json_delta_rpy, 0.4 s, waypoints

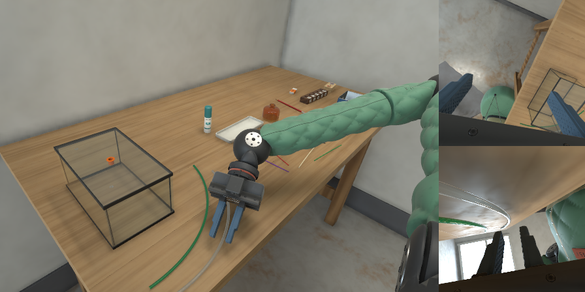R 416 -247 35, -22 84 -50, -97 -25 0, 24. L 865 51 359, 0 0 -100, 0 -100 0, 110. Camera 226 69 486, 46 -70 -54, -81 -58 6

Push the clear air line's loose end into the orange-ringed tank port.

{"right": {"position": {"x": -0.2, "y": 0.7, "z": -16.9}, "rotation": {"roll": -5.9, "pitch": -1.5, "yaw": -2.7}}, "left": {"position": {"x": -0.1, "y": 0.2, "z": 0.0}, "rotation": {"roll": 0.0, "pitch": -0.1, "yaw": 0.0}}}
